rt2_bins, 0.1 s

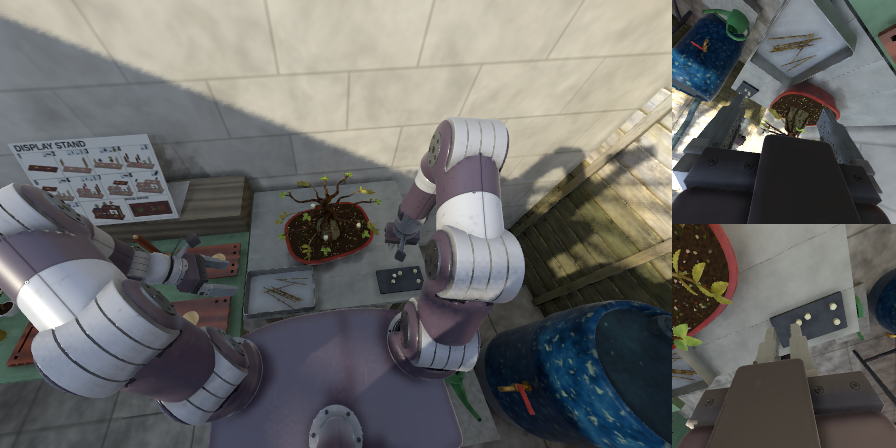R 368 -263 163, 9 -2 -100, -23 -97 -1, 18. L 311 254 226, 8 -64 -77, 89 39 -23, 94. Base. Camera 12 -10 885, 55 -8 -83, -15 -99 0

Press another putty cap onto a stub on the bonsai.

0 123 116 116 128 128 117 206 128 128 128 128 128 128 0 128 128 128
